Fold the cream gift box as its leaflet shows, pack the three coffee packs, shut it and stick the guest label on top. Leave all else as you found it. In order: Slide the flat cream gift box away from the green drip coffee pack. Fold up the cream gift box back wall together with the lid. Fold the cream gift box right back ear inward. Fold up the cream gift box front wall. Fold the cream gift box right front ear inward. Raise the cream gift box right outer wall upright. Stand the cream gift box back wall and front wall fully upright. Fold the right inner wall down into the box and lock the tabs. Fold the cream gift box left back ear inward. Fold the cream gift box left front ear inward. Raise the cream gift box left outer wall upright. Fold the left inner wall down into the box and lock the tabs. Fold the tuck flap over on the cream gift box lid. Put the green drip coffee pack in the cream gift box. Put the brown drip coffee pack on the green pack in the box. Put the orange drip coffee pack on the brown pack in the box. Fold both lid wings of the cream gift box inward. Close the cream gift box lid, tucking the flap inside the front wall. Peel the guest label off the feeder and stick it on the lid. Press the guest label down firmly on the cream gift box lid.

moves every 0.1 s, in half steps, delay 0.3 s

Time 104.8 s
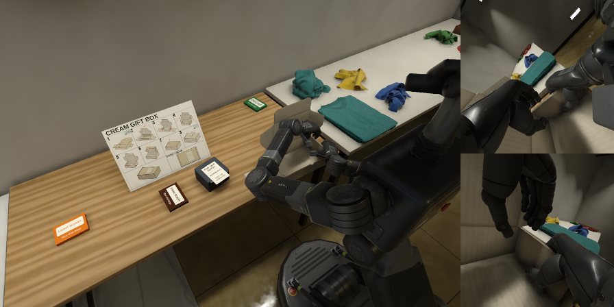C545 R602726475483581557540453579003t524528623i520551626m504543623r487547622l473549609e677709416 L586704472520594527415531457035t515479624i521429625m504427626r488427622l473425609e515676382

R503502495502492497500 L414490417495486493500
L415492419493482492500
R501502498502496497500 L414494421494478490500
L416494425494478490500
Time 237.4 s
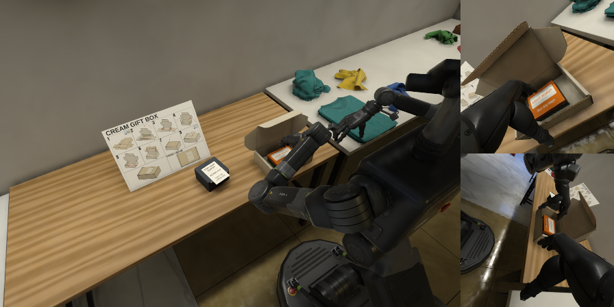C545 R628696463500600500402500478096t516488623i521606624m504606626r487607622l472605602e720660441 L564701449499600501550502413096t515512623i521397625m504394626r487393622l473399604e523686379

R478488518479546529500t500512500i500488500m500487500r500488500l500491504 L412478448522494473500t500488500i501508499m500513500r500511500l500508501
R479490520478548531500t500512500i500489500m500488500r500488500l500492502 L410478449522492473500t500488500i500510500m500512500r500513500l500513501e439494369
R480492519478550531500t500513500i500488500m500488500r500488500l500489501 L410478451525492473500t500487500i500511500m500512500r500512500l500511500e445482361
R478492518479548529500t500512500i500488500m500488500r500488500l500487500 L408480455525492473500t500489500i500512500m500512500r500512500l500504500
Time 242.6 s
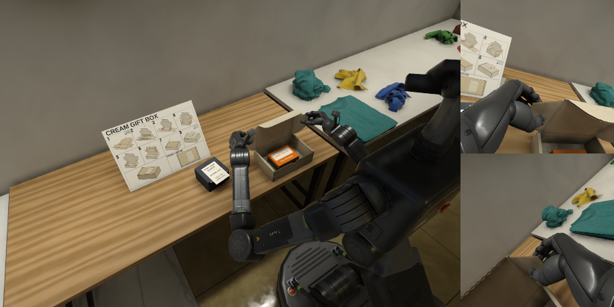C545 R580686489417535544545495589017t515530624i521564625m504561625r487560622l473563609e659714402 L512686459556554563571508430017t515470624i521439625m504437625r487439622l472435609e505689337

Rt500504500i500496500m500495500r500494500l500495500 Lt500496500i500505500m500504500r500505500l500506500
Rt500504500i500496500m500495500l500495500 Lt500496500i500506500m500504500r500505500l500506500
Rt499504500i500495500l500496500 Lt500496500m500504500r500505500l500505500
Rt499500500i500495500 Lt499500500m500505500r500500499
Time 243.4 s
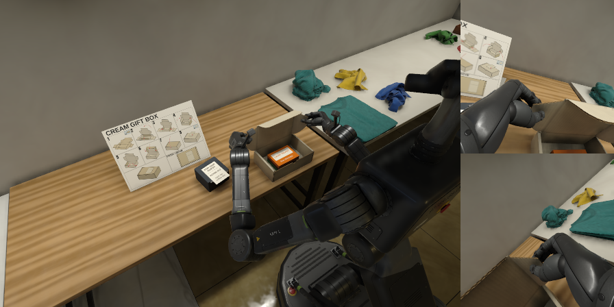C545 R580686489417535544545495589002t515535625i521554625m504552626r487552622l473553609e659714402 L512686459556554563571509430002t515464625i521448626m504447625r487446622l472447610e505689337

Rt501516495i500495498m500496498r501497498 Lt501484495i499509497r500502499
Ri499496499r500496498 Lr501503499
Rm501495498
Rt501514495r501497498
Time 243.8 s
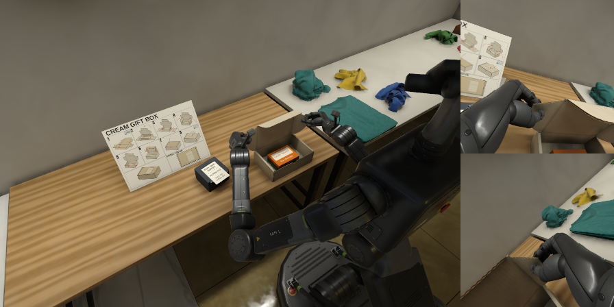C545 R580686489417535544545495589000t515537624i521551624m504551625r488551622l473549609e659714402 L512686459556554563571508430000t515462624i521449626m504447624r487446622l472451610e505689337

Ri500496498r501496498 Li499509496
hold
hold
hold
R501502494502504505500e500502488 L512500491501478498500
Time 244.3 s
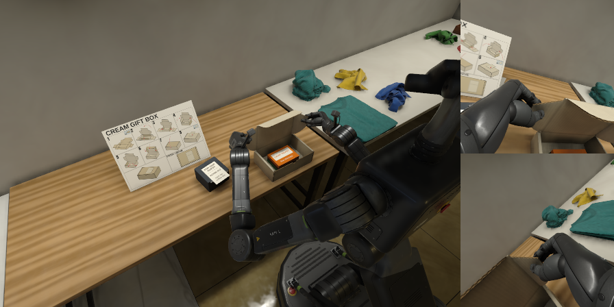C545 R580686489417535544545495589000t515538624i520551624m505551626r487552622l473549609e659714402 L512686459556554563571508430000t515462624i521449626m504447624r488447622l472451610e505689337

R500504488504506509500 L520502481502454497500
R498506483506506513500e502502471 L528504475507436492500
R495504484506504515500e507502476 L531504478513430489500
R494504487505502512500m500495497r501498499e505500482 L534506480521430487500
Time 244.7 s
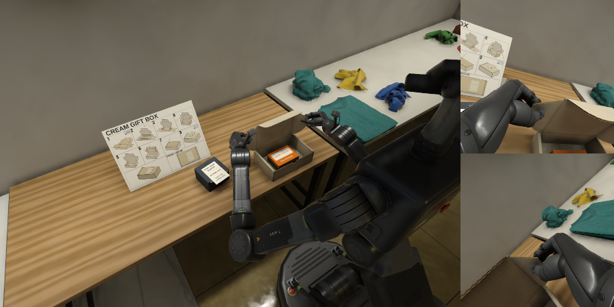C545 R580686489417534545546495589000t515538624i521552624m505551626r487551622l473549609e660714401 L512686459553553566574508433000t515462624i521449626m504447624r488446622l472451610e507691336

R491502488e500500488 L537506484527434488500t502487495m500503499r500505497e670564516
R489500487501502503500e498500496 L539506488531448490500e625536502
R487498486499504502500r499500500e496500500 L541504493531470494500e572518486
R485498487e494500503 L539502499525488496500e534506485
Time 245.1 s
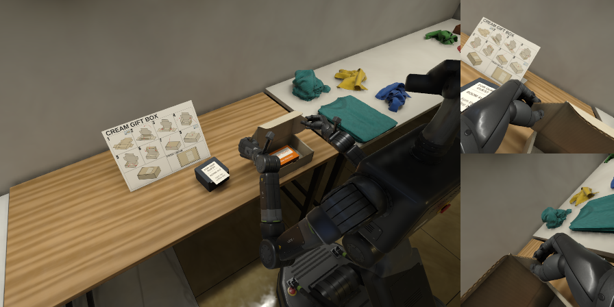C545 R579687485416524549549495587000t515538624i521552624m505551625r488550621l473549609e661715396 L517687454516542589598506479000t515461624i521449626m504446624r488445622l472451610e543711339

R482498487500504500500e491500504 L536500505515496497500e512502495
R479500488e490500506 L537498512508496498500t503488496i499511496r501503499l500498500e502500508
R481498489499502502500t500512496i500493498m500493497r501499500e490498506 L536498518503494499500e498498520
R485500487e497498505 L533500514i499512496m500501500r500498501e493496517
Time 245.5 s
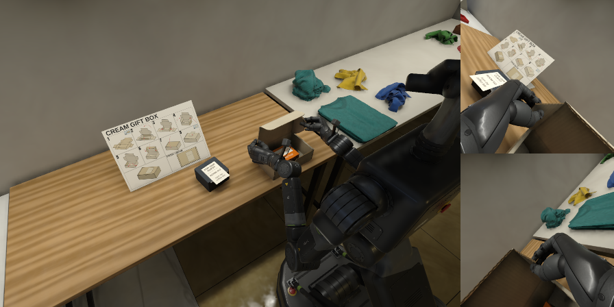C545 R578687483417524551551495586000t515538624i521553625m504552625r487550621l473549609e660715396 L522687452499526596600505500000t515461624i521448626m504446625r487446621l472453609e552714337

R494504483499500502500e510500506 L527504501501500498500e488498500
R499510477e527500506 L522510490t500489496m501504498e484498484
R507516472e540500507 L524514482e475496475
R509522468e546498508 L526520478e477496468
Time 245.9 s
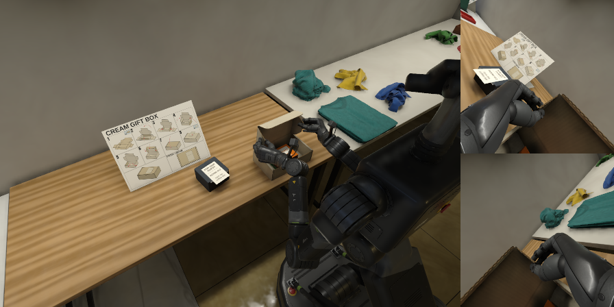C545 R575687481419523553554496584001t516538624i521555626m504554626r488549621l473549609e658714396 L528687454494524597600505505001t517461624i522443627m504445625r488448620l472451609e552713339

R510528466e550496510 L526526478t499490497e489498466
R511532469m501490495e550494512 L525530480e510502462
R510534474e545494510 L523532481e523504463
R508534477e538496498 L519534483t503489496i497516494
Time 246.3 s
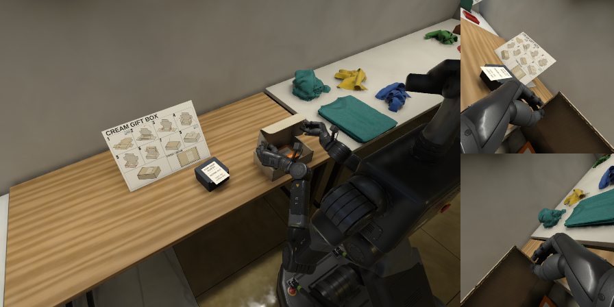C545 R578690476419523554555495583002t515538624i522556626m504554627r488549621l473549609e667714398 L531690449494523597600504506002t516461624i523443628m505444625r488447621l472451609e548713333

R507534479e530496487 L517534487
R507532483497494498500e524498482 L514534487
R505530487t502511496i498489495e518500476 L512530491498506499500
R505524491498496499500e511500476 L510524494
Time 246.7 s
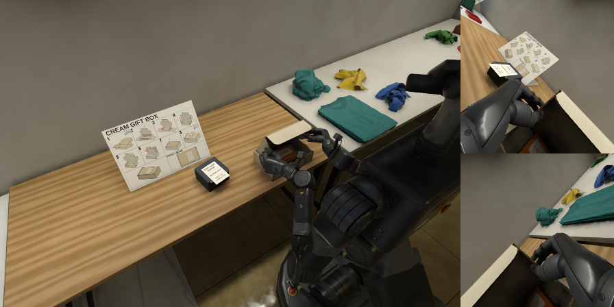C545 R581696471419522554555495584002t514538624i522556626m504554627r488549621l473549609e675713398 L534696444494522597600504505002t514461624i522443627m505445625r488447621l472451609e552713326

R501518494 L508518498
R500512496 L507514499
hold
R498506499 Lt504489496i498516494
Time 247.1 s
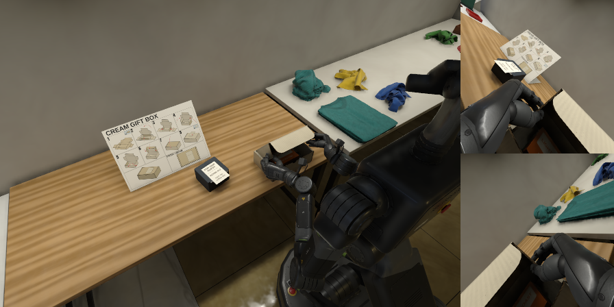C545 R582700469418523553553495584001t514538624i521555625m504554626r488549621l473549609e677713394 L535700442495522597600504504002t514461624i522444627m505445625r488447621l472451609e552713322

Rt502513496i500491497l497500500
hold
Lt503491498i500513496m500503499l498500500
Lt501497500i500505499m500501500l499500500
Lt499500500i500499500m500499500l500499500
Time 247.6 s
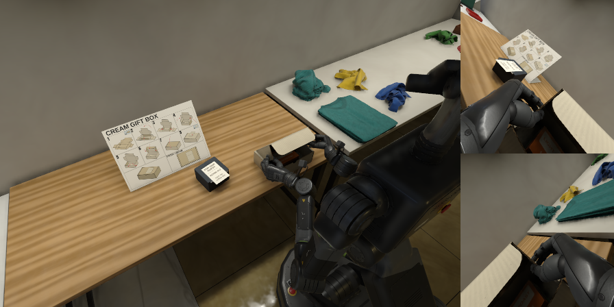C545 R583701468418523553553495584001t514538624i521555625m504553626r488549621l474549609e678713393 L535701441495522597600505504002t515461624i520444627m505445625r488447621l474451609e552713321

Rt502512496l496500500 Lt499501500i499499500m500498500r500498500
Lt500502500i499495501m500498500r500497500l499498500
Lt500502499i500497500m500497500r500497500l499498500
Lt500505499i500493499m500495500r500494500l499494500
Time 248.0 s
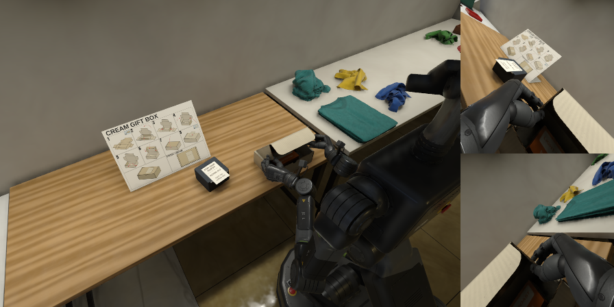C545 R583701468418523553553495584001t515538624i522555625m504553626r488549621l474549609e678713393 L536702441495523597600504504004t515463624i521443627m505445625r488446621l475450609e552713321

Lt500511500i500493496m500489500r500490500l496481501
Rt503512496i498490496m501490495l495501501 Lt500515500i500483495m500486500r500488501l497474500
Rl499500500 Lt500518501i500478495m500481500r500486501l499478500
R496504500 Lt500517500i500482499m499483500r500484501l500484500
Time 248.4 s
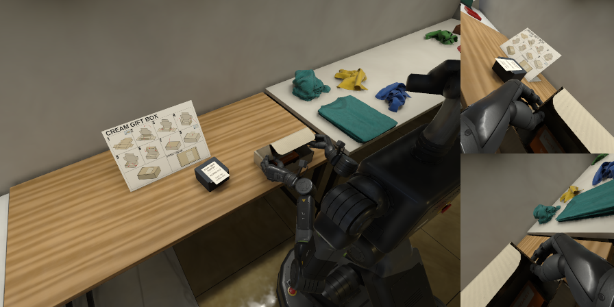C545 R583701468418523553553495585001t515538624i522555625m504553626r488549621l473549609e678713393 L536702441496523597600504503017t515469624i521435626m505438625r488439621l473441609e552713321

Lt500510500i500494502m499490500r500487500l501492500
Lr500491500l500496500
Li500503502
Rt500513496i500493497m500491495
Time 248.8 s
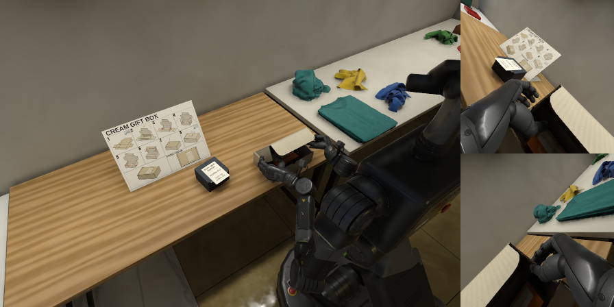C545 R583702468418523553553495585000t516537624i520553625m505552626r488549621l472549609e678713393 L536702441496523597600504503056t515487624i521414623m504418625r488423622l472417610e552713321

hold
hold
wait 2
L498498492499510502500
L498496478496522502500
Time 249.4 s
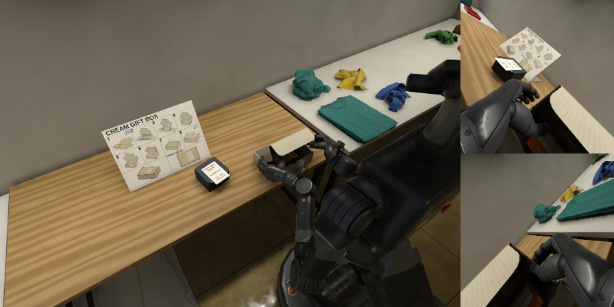C545 R583702468418523553553496585000t516537624i520553625m504552626r488549621l472549609e677713393 L536702441496523597600504503057t515490624i521417626m504417625r488416622l472415609e552713321

L498494467494534503500
L495494460488544505500e386444433
L486488460484550507500e352414437
L473480462481552510500e333382449
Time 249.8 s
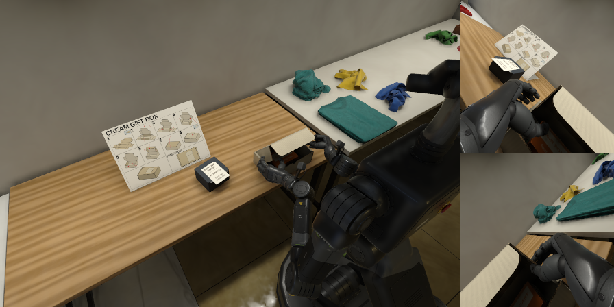C545 R583702468418523553553496585000t516537624i520553625m504552626r488549621l472549609e677713393 L537701438509525596599505489057t515490624i521417626m504417625r488416622l472415609e544709314

L460468468479552513500e330350468
L451460477475552516500
L457454491471544515500
L468452505470536517500e417370524
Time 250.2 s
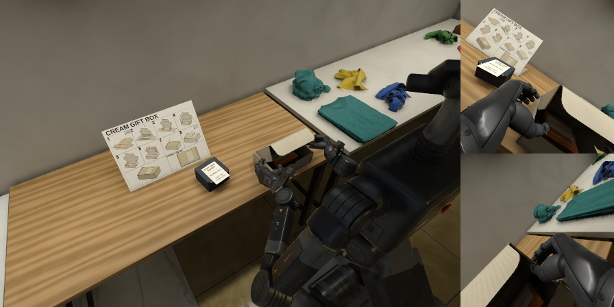C545 R582702468418523553553495585000t516537624i520553625m504552626r488549621l472549609e677713393 L533698429540538583588508454057t515490624i521417626m504417625r488416622l472415609e512687304

Rt499512496 L480452514470530517500e448410535
L488452521468530516500e463440546
L494452527465528517500e468458560
L511448538464532519500
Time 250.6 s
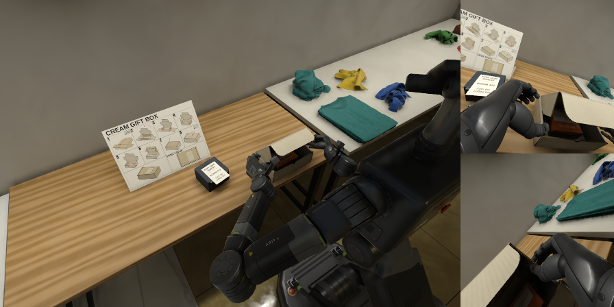C545 R582702468418523553553495585000t516537624i520553625m504552626r488549621l472549609e678713393 L527689428554559560572506430057t515490624i521417626m504417625r488416622l472415609e492660308

L529446551463534520500
L553460557472526516500
L571480561485514510500
L578496561
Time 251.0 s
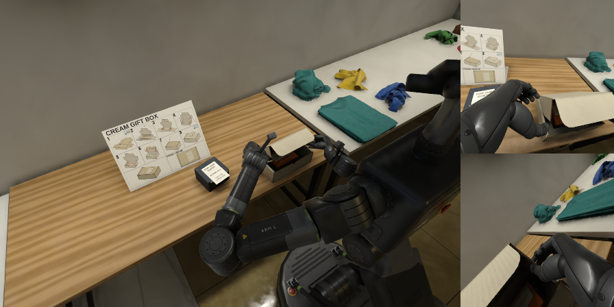C545 R582702468418523553553495585000t515537624i520553625m504552626r488549621l472549609e677713393 L528680434555577532555495417057t515490624i521417626m504417625r488416622l472415609e487655325

L578498561
L569502553500500500500
L559502545
L548502537e519508556
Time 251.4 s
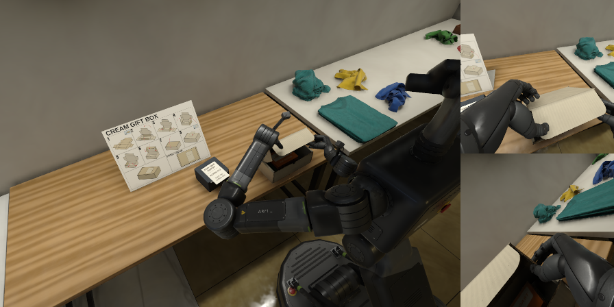C545 R582702468418523552553496585000t515537624i520553625m504552626r488549621l472549609e677713393 L541678444553582523550491414057t515490624i521417626m504417625r488416622l472415609e488659344

L539500529e517502544
L522500517
L510498506
L502500501
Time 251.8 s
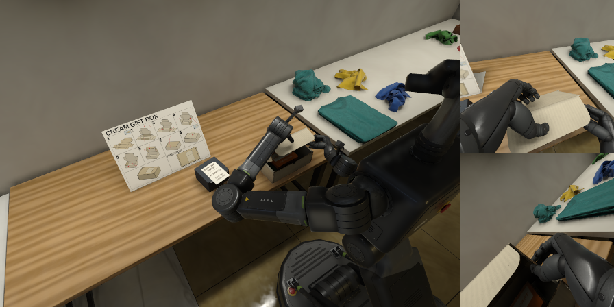C545 R582702468418523552553496585000t515537624i520553625m504552626r488549621l472549609e677713393 L554679453553582522550491414057t515490624i521417626m504417625r488416622l472415609e494662361

hold
hold
hold
hold
L499500502
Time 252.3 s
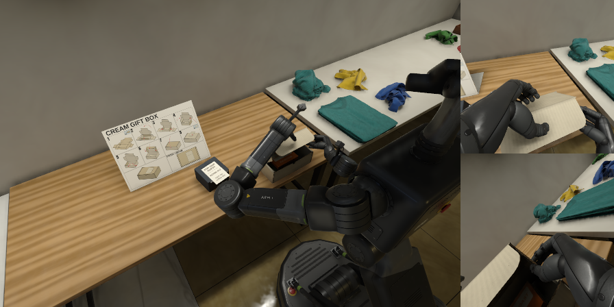C545 R582702468418523552553496585000t515537624i520553625m504552626r488549621l472549609e677713393 L555679454553582523550492414057t515490624i521417626m504417625r488416622l472415609e495663363

hold
hold
L500500500
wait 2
Rt499507498i500496499m500495498 L495510497495498497500
Rt500501500i500499500m500499500 L491520495491496495500
Rt500499500i500501500m500501500r500501500l500501500 L490524497493496496500
Rt500499500i500502500m500502500r500502500l500502500 L493522501497496498500
Rt500498500i500502500m500503500r500503500l500503500
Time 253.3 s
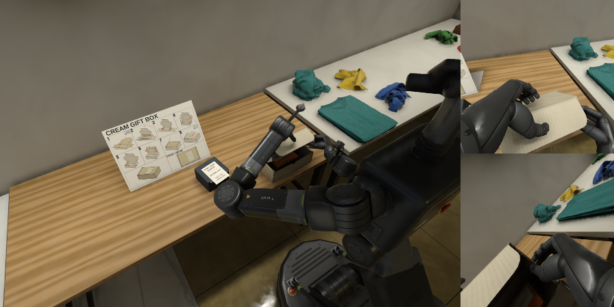C545 R582702468418523552553496585001t515537625i521554625m504552626r488549621l472549609e678713393 L554681453554581521551488415057t515490624i521417626m504417625r488416622l472415609e494663362

R502498501500498500500t500497500i500503500m500503500r500504500l500503500 L500506500
R509496496501488498500t500492500i500508500m500511500r500508500l499511500 Lt500499500
R519496490501476498500t500488500i500514500m500513499r500513500l500520500 Lr499501500
R531494486499462493500t500489500i500513501m500513500r500517501l500518500 Lt500498500
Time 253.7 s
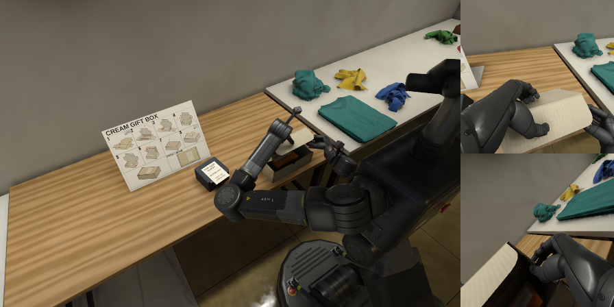C545 R582702468418523552552496585007t515534625i521556625m504555626r488552621l473552609e678713393 L553684453555581521552487416058t515490624i521417626m504417625r488416622l472415609e495664361

R539490483500454488500m500509500r500513501l500511500e623442579 Lr499502500
R547484490499448481500i500504500r500508500l500505500e635410611
R549478503499444477500l500503500e630376631
R547470522500446475500e611344641 Lr499503500
